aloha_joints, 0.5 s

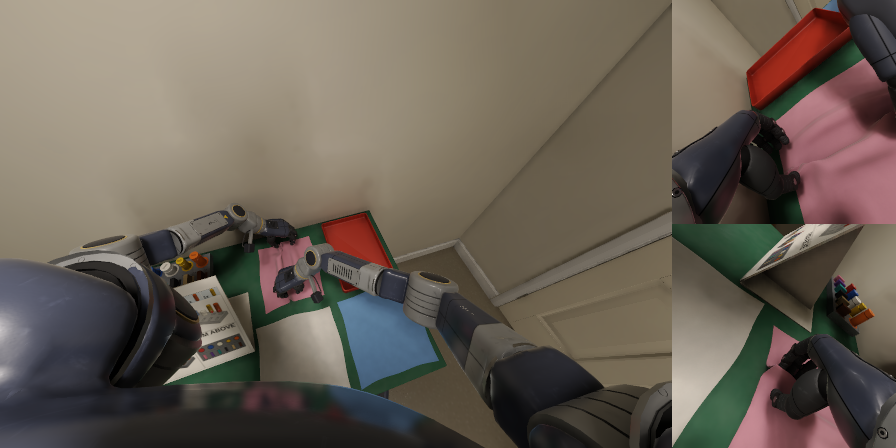R joints -26 42 -70 39 83 -45 -72, 303 215 15, 0 0 -100, -42 91 0, 27, tips 15 28 123, 21 68 124, 4 70 124, -12 69 122, -28 71 109. L joints 63 58 -114 56 -59 41 91, 471 300 34, 0 -1 -100, -50 87 -1, 41, tips 15 -19 124, 21 -75 125, 4 -75 125, -12 -76 121, -28 -78 109. Torso joints 726. Base. Head 12 56. Camera 103 17 795, 55 12 -83, 21 -98 0
[1.099, 1.009, -1.994, 0.969, -1.023, 0.721, 1.588, 0.43, 0.015, -0.019, 0.124, 0.021, -0.075, 0.125, 0.004, -0.075, 0.125, -0.012, -0.076, 0.121, -0.028, -0.078, 0.109, -0.448, 0.733, -1.215, 0.683, 1.452, -0.786, -1.252, 0.28, 0.015, 0.028, 0.123, 0.021, 0.068, 0.124, 0.004, 0.070, 0.124, -0.012, 0.069, 0.122, -0.028, 0.071, 0.109, 0.726, 0.000, 0.000, 0.000, 0.210, 0.977]

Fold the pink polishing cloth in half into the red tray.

[1.099, 1.010, -1.994, 0.970, -1.023, 0.721, 1.589, 0.43, 0.015, -0.018, 0.124, 0.021, -0.075, 0.125, 0.004, -0.075, 0.125, -0.012, -0.077, 0.121, -0.027, -0.078, 0.109, -0.455, 0.727, -1.208, 0.671, 1.460, -0.780, -1.268, 0.00, 0.016, 0.045, 0.120, 0.021, 0.057, 0.123, 0.004, 0.061, 0.124, -0.012, 0.060, 0.122, -0.028, 0.062, 0.109, 0.726, 0.000, 0.000, 0.000, 0.210, 0.977]
